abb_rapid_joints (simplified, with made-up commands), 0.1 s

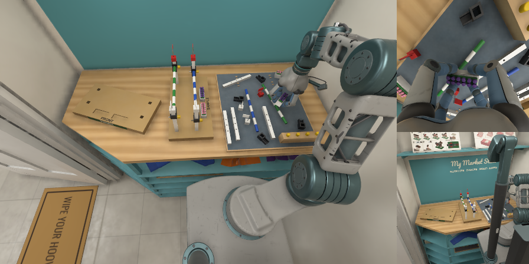R joints 72 -61 22 99 0 58 -105, 500 -236 77, 1 0 -100, -6 100 0, 39, tips 0 -29 157, 27 0 157, 0 29 157, -27 0 157. Torso joints 578. Base. Camera 7 159 673, 50 -3 -87, -5 -100 0
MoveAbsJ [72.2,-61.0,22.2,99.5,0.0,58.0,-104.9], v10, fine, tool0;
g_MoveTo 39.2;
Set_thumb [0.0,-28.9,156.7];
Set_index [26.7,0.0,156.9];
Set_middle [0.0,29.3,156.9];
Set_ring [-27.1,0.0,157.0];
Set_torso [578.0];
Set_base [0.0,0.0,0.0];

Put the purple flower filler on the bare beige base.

MoveAbsJ [68.1,-63.9,16.3,101.8,0.1,62.0,-93.0], v400, fine, tool0;
g_MoveTo 24.3;
Set_thumb [0.0,-25.7,155.6];
Set_index [20.7,0.0,154.8];
Set_middle [0.0,24.9,155.8];
Set_ring [-21.4,0.0,154.9];
Set_base [0.1,0.0,0.0];
